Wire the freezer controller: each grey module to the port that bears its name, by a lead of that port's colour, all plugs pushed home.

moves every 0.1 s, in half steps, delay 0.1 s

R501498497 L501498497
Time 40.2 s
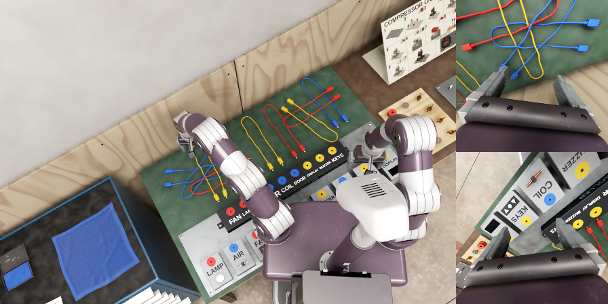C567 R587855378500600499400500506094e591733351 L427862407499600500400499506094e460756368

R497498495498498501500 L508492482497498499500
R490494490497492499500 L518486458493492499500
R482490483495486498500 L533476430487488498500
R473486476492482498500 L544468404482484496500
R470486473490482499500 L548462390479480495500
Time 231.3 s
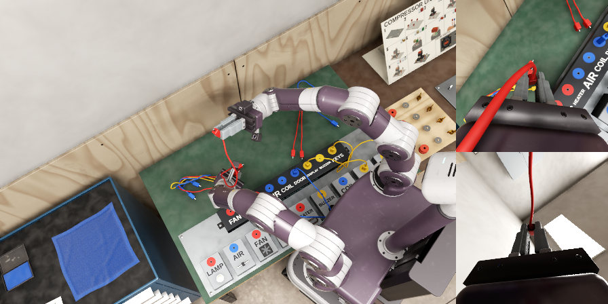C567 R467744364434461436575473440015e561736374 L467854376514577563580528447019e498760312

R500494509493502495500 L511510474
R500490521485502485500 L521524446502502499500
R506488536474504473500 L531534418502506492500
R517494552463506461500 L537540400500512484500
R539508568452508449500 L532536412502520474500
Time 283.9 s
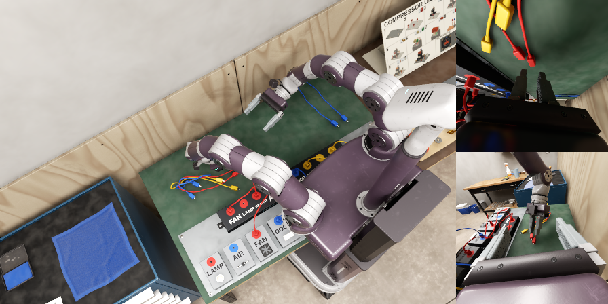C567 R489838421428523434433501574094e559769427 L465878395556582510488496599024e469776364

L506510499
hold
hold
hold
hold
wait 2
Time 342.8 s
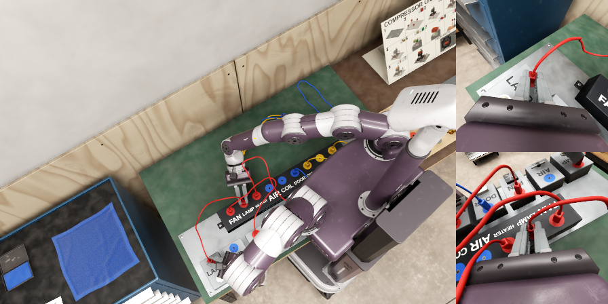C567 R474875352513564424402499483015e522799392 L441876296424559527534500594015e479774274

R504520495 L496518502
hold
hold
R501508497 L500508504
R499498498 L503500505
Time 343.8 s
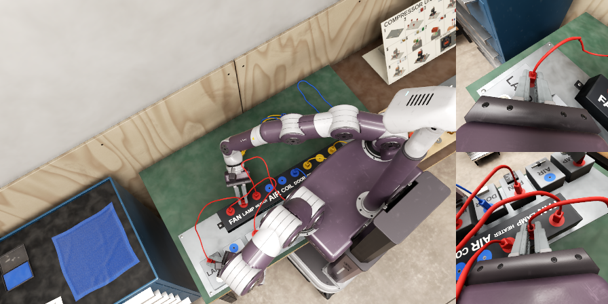C567 R474875352514564424402501482015e522799392 L441876296425561527534501594015e480772275

R502498499 L504498503
R502500499500500500515 L503500501500500500515
hold
hold
R503500501
R504498503 L504496500
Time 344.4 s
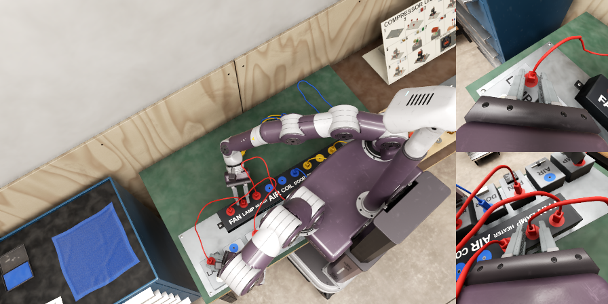C567 R474875351514564425402501482030e522799392 L441876296425561526534501594030e480772275

R501484518 L518484495
R497468536 L535470488
R494448551 L550450482
R494434556499502498503 L556434481499502503540
R494424544499506494500 L545422487491508514540
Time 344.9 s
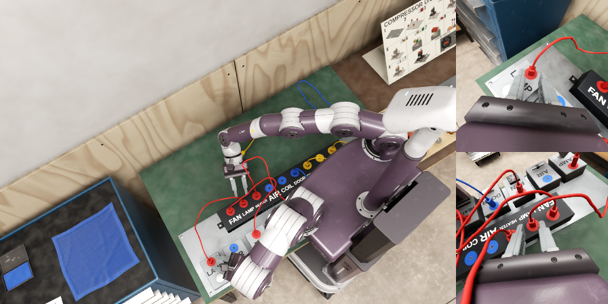C567 R473868360514564424402501482030e522795396 L449868294425561526534501594030e487766272

R496424527497512486500 L524418494483514527540
R497434515494522476500 L503420501468522547526
R497448511491530471500 L492426507456528562500
R498456508491534466500 L486428512448532569500
R499462510490534465500 L485430515445532571500
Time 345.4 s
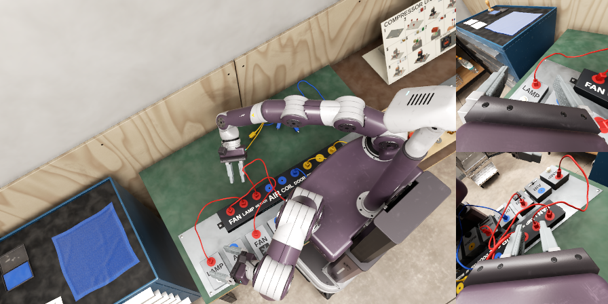C567 R471851366510558419402518501033e524785401 L452848293412538528542539582094e500757271

R499468512492534464500 L484432520444528569500
R501472515492534464500 L484436525441526568500
R499476519492534464500 L483438532439526569500
R499482519492534464500 L484442538439524569500
R498484522493536463500 L488444545440524571500
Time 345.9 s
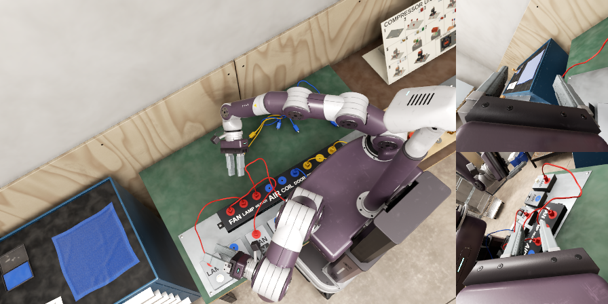C567 R470843369502549413418551527033e526779405 L447832299409500541517592537094e499763270

R499488523495536462500 L491446550440522571500
R501492527495534462500 L496448556442522570500
R501494531495534462500 L499450562443520572500
R501500531495534462500 L503452564446518572500
R500504534495536462500 L506456570447518574500
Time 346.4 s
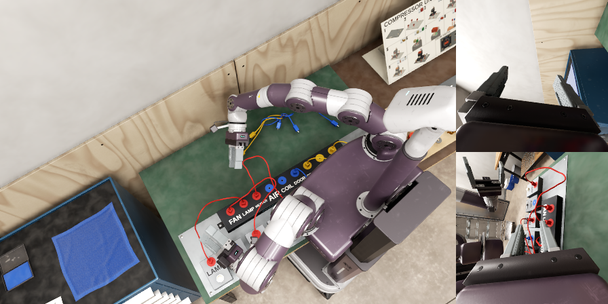C567 R469841377489547412458578547033e529775410 L445817316431474567451586483094e488764280

R502506533495536462500 L509462572451516574500
R505510534495536462500 L513466575453516578500
R505512534497536461500 L518472576459514579500
R506516536497536461500 L519478578463514583500
R507520535497536461500 L519484578469512585500
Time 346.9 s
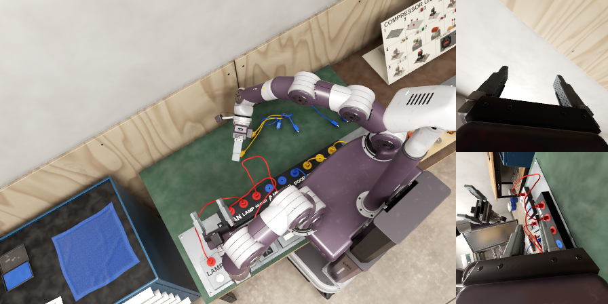C567 R470844385478549416500586550033e532772414 L448810334460467586410530469094e482762290

R509522534496536459500 L520490580472510588500
R511524533496538459500 L524498582478508589500
R512526530497538461500 L526504582485508590500
R513528532497538461500 L526510582490508592500
R514530531497536461500 L526514582496506593500
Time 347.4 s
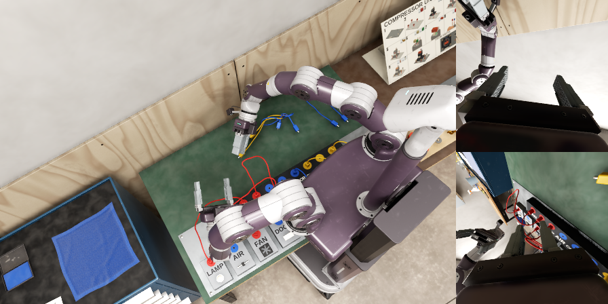C567 R471851394470556423547579539033e534771417 L453809355495467594417449478094e476763306

R516532530497536461500 L526520582502508592500
R516532530497538461500 L527524579508510591500
R516532530495538462500 L526528577514510590500
R517532527496536463500 L525530575518512588500
R519532526496536463500 L524532574521514586500
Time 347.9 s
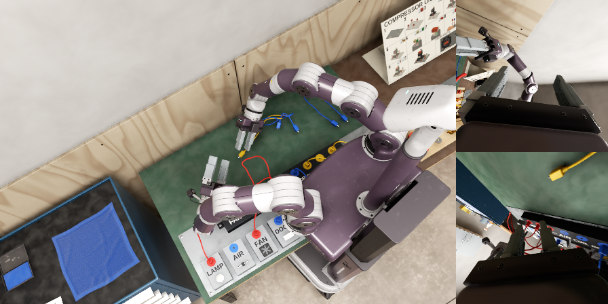C567 R475860402466564431581557513033e535771420 L459815377531471591480405476094e472769322

R520532528497538465500 L523532572527516583500
R520536528497538465500 L523534572531518583500
R521536527497538465500 L524538574532518585500
R521538527497538465500 L522540574534518584500
R521540527497538465500 L522540574535520581500
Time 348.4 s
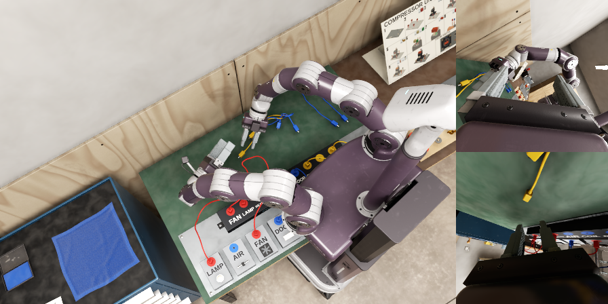C567 R480869409466573441594528481033e536772422 L464824396563485576543426449094e469779339

R521544527497538465500 L520542575533520582500
R521542527499536469500 L516540571531516579500
R518534520500528475500 L512532555526512561500
R515522510502520483500 L508520536517506541500
R507510505502510492500 L503510519507502521500
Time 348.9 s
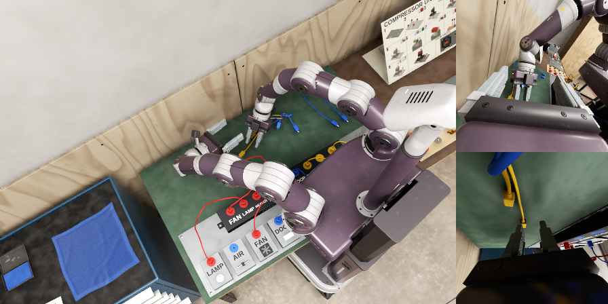C567 R484880416471581450587501451033e535776425 L468834414576512563565483426094e472784353

hold
hold
hold
hold
hold
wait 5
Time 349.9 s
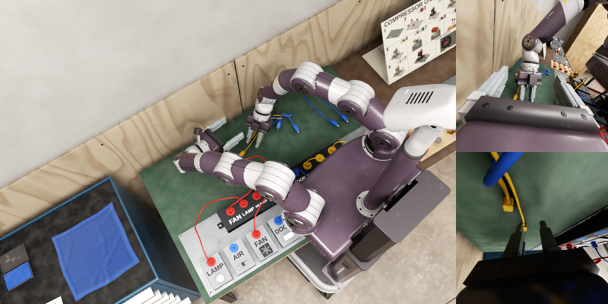C567 R485881416471582450587500450033e535776425 L468834415576515564565485426094e472783353

hold
hold
L504498498
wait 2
L504498500
hold
R504494500 L504498500501500502460
R507476505500502500500 L503500501499500503460
R512456514500506500500 L504502503497500506472
R524442528500512500500 L507508508495502512500
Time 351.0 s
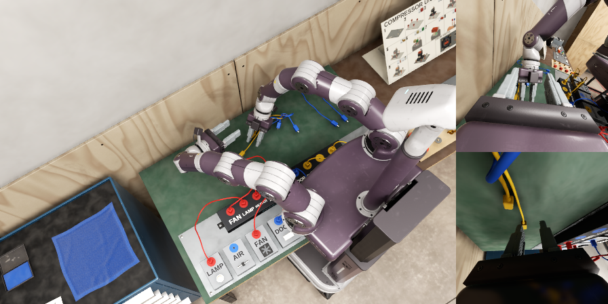C567 R485878417471582451586500449033e536774425 L468835415576516564565486426054e472783353

R538442541500518500500 L511514512492504515500
R555458556500522500500 L516524517492504518500
R568476570500524500500 L519530522491504521500
R573486576499524498500 L520534524489504522500
R575490576499524498500 L521534523489504522500
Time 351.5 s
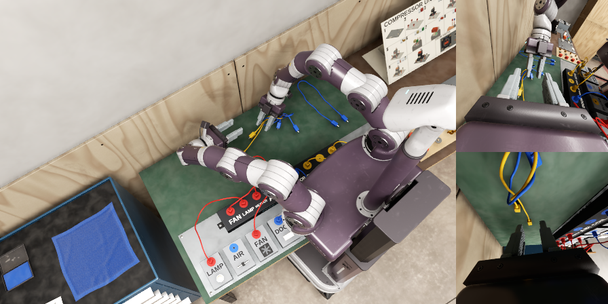C567 R497867431462582457575500434033e547762430 L471841419574532559565491424046e475782355

R577492575500526500500 L521536523489504522500
R577496575500526500500 L522538524489504522500
R578512569499524498500 L526544527488504525500
R576526566499522498500 L530552531488506525500
R576538561502520499500 L531558533486506525500
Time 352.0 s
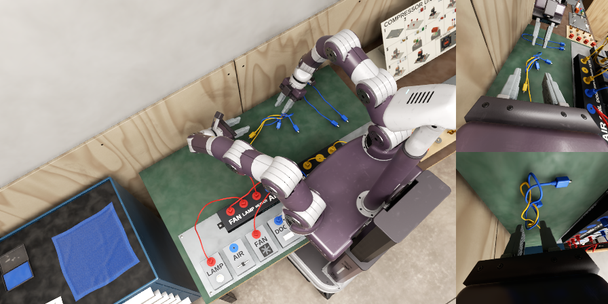C567 R517868450453582466558499419033e561759440 L477852426568552552563496422046e480781361

R572540557502518499500 L531556533488504525500
R557534542502516499500 L525542525493504520500
R538522527502510499500 L517526514496502514500e517510511
R517510511 L506512503498500508500
hold
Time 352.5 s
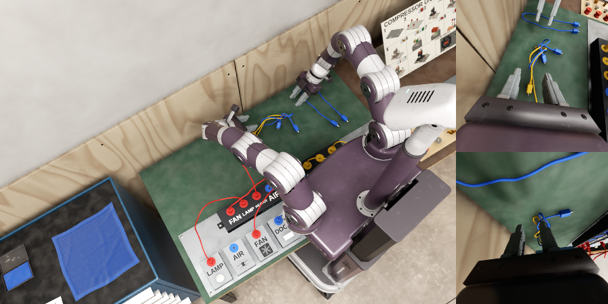C567 R531876462449582473547500412033e572766449 L483864433560567545560500420046e485783367

hold
hold
R502498499
L502498499
hold
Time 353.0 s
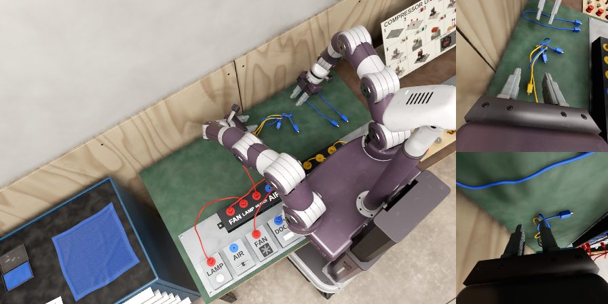C567 R531876462450582473547500412033e572766449 L483864433559567545560500420046e486783367

hold
hold
hold
R498498496 L499498498
L498498496
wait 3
R491506491500502500480 L505506502497502504480
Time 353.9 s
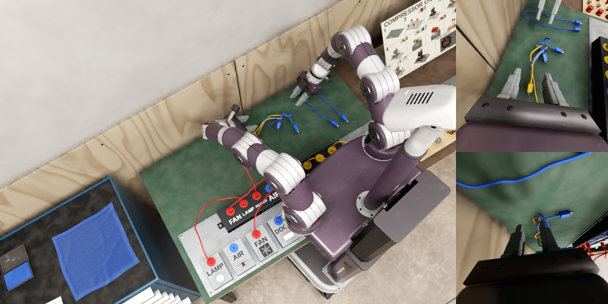C567 R531876461450582473547500412033e572766449 L483864433559567545560500420046e486783367

R481514485 L511514508495504507500
R468522479500500500500 L517524514491506514500
R461528473 L520528516489508517500
R457530471 L521530518487508518500
R461528473 L520528516489508517500
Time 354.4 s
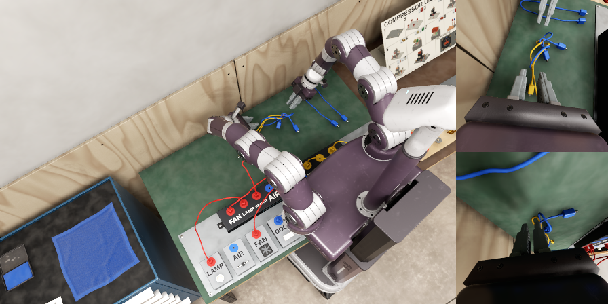C567 R525880458450582473547500412013e567770448 L486869436555574538557500418026e489784371

R471520479 L516522512491506514500
R481512485 L511514508495504507500
R491504491 L504504503497500504500
L502500499
hold
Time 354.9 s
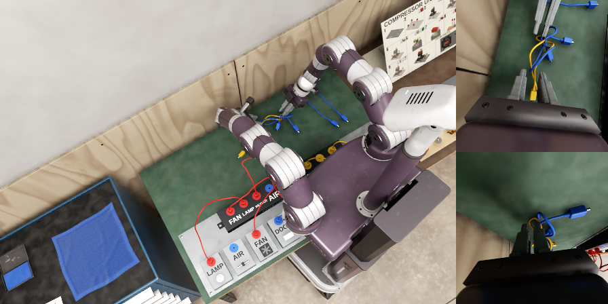C567 R518886453450582473547500412013e561774446 L489874440549582530553500415026e492786376

R502498499
hold
hold
hold
hold
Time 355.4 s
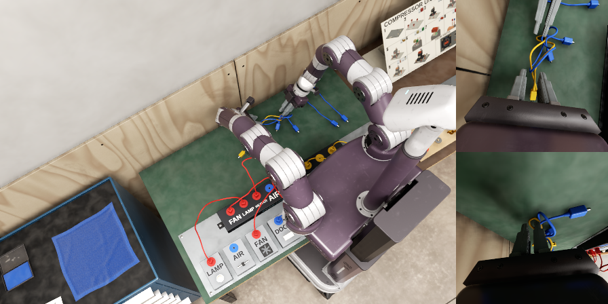C567 R518886453450582473547500412013e561774446 L489874440549582530553500415026e492785376

R493506499 L508502502
R486514499 L514506506
R486518496 L516508509
R490514494 L514506509
R495508496
R495508496 L504500498
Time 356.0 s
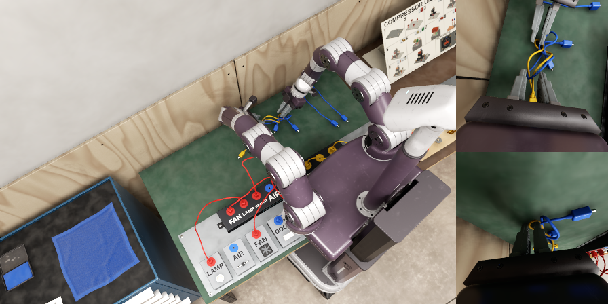C567 R515888453450582473547500412013e559777446 L492876442549582530553500415026e493787377

hold
R495508496500500500497 L499500498500500500496
hold
R496508497501500502497
L499498498500500500496
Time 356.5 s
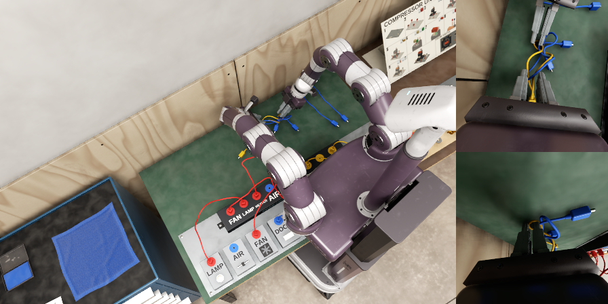C567 R515888453450582472547499412006e559777446 L493876441549582530553500415022e493787377

R495508498501500502497
L500498500500500500496
hold
L500500500500502500497
hold
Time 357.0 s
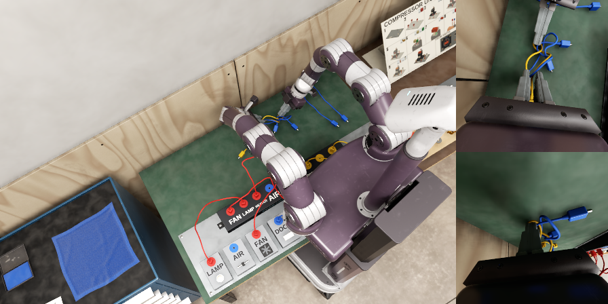C567 R515888453449582472547499412000e559777446 L493876441548582530553500415013e493787377

L499498498500500500497
L499498498
L499498498500500500497
hold
hold
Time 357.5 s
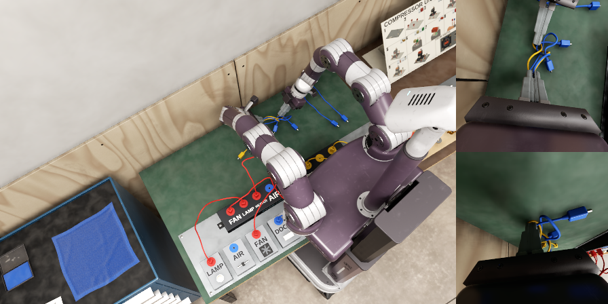C567 R515888453449582472547499412000e559777446 L493876441549582530553500415002e493787377

hold
L500500500
L500500500500500500506
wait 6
L497500499
hold
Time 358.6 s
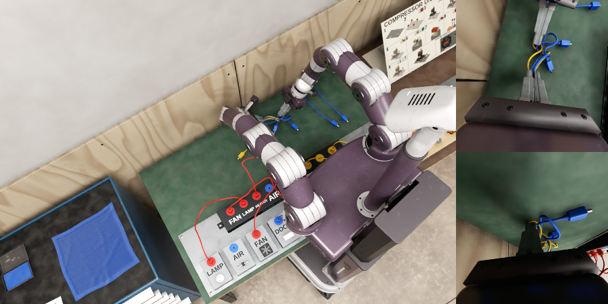C567 R515888453450582472547499412000e559777446 L493876441549582530553500415003e493787377

hold
hold
L489496492502498499500
L476494486503498496500
L463490477504498495500
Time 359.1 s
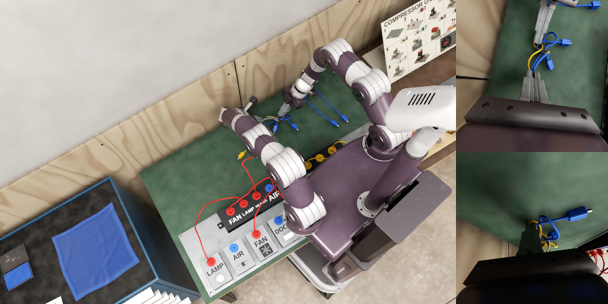C567 R515888453449582472547499412000e559777446 L491875441549582531553500415003e493787377

L453488471503498494500
L449488468503498494500
L449488468503498494500
L449486468504498495500
L449488468503498496500
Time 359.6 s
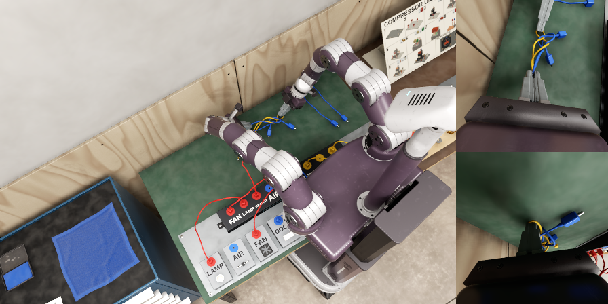C567 R515888453450582472547499412000e559777446 L479873433552578535555500416003e485787372

L449488468502500495500
L452490469503500494500
L463492477503498496500
L476494486501498497500
R497508499 L489496492
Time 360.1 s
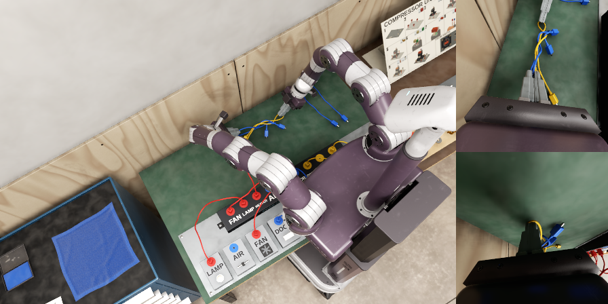C567 R515888453450582472547500412000e559777446 L467870426555575537556500417003e478788367

hold
hold
hold
hold
hold
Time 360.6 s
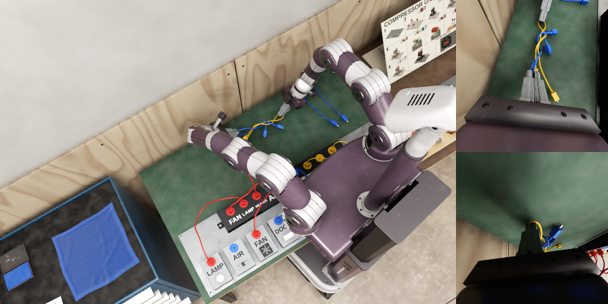C567 R515888453449582472547500412000e559777446 L466870426555574537556500417003e477788367

L497498499
L485496492502498499500
L470494482504494498500
L453494471504490498500
L438492465503488496500
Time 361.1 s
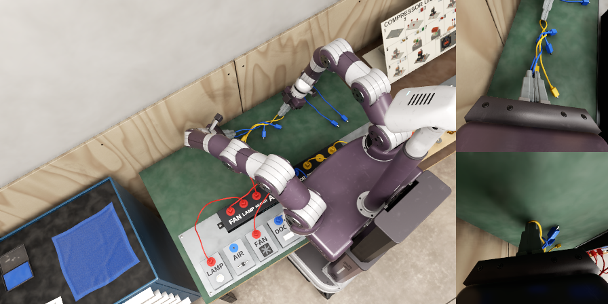C567 R515888453449582472547500412000e559777446 L462869423555573540558500419003e475789366

L432490462503488496500
L432490462503488496500
L432490462503488496500
L432490462505488497500
L429490461505486497500
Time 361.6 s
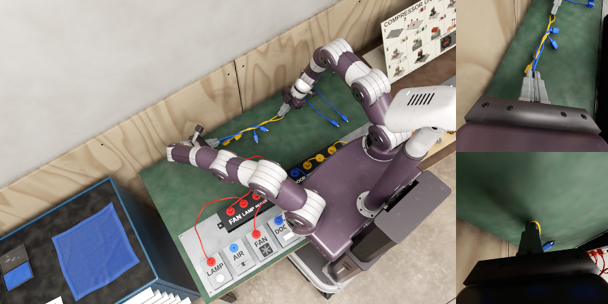C567 R515888453449582472547500412000e559777446 L445867414553570548567500425003e467792358

L429490461504486498500
L431490460503488496490
L441492466503488496500
L462496480
hold
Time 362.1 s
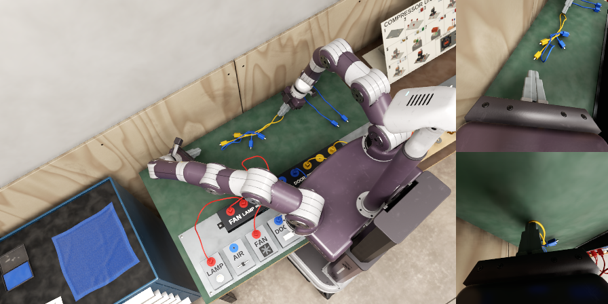C567 R515888453449582473547500412000e559777446 L427865403549567556575500434000e457799350

hold
hold
R503500501 L502498499
hold
hold
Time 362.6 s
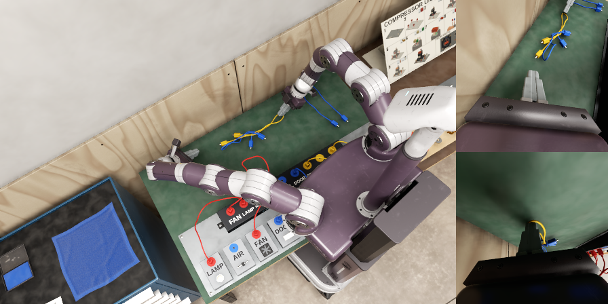C567 R515888453449582472547500412000e560777446 L427865403549567556575500434000e457799350

R502500499
hold
L509500504500500500540
L526500511502502499540
L549502519503504496540
L571502530503506496521
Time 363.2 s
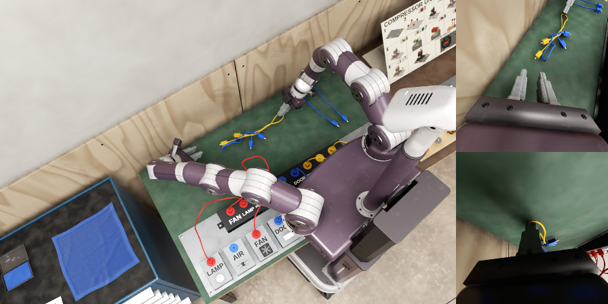C567 R515888453449582473547500412000e560777446 L430865405550566556574500433049e459796351

L584504539503508496500
L593504541504510498500
L593504541504510495500
L592504539504508495500
L590504540504508495500
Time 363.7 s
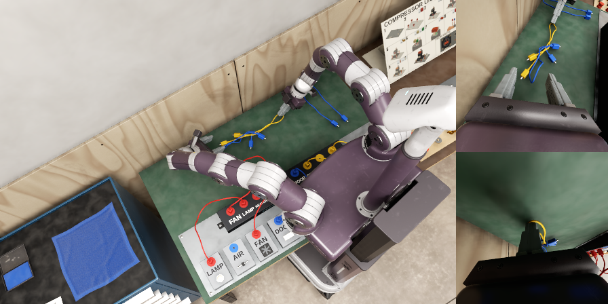C567 R515888453449582473547500412000e559777446 L452867415557563554569500428060e469790358

L589502538504508495500
L580502534504508495500
L556502524503506496500
L534502513
L514498506
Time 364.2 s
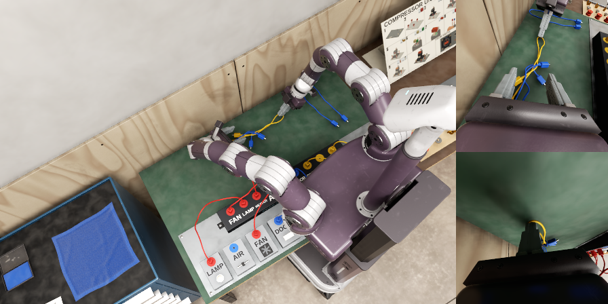C567 R515888453449582473547500412000e559777446 L470868424561559552565500424060e476788362

hold
hold
hold
L502500499
hold
hold
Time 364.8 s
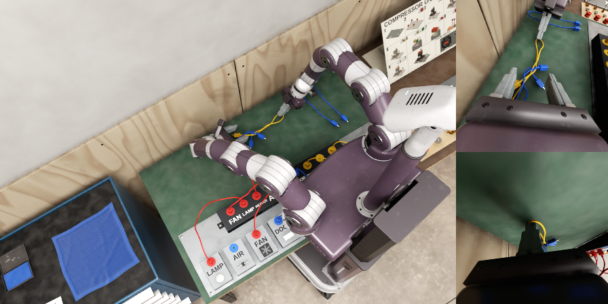C567 R515888453449582473547500412000e559777446 L472868425562559552564500424060e477788363

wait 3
L502498499
hold
hold
L490504481494504510496
L474510460486506521500
L457516441476508531496
L451520434472510536500
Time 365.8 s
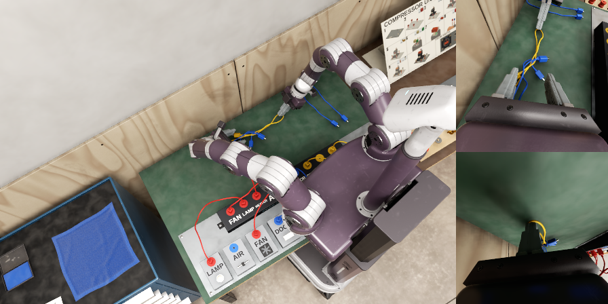C567 R515888453449582473547500412000e560777446 L468870419557568546562501422052e477786362

L457516441474510532496
L469510460483508523500
L484504479491504512496
L495502491
L501500497498500501496
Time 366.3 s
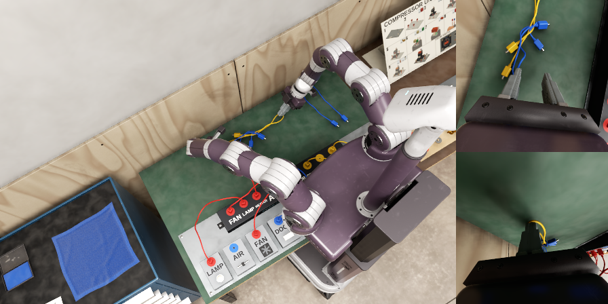C567 R515888453449582473547500412000e560777446 L460873408544584531558500418044e477780360

hold
L502498499500500500496
hold
L502498499500500500496
hold
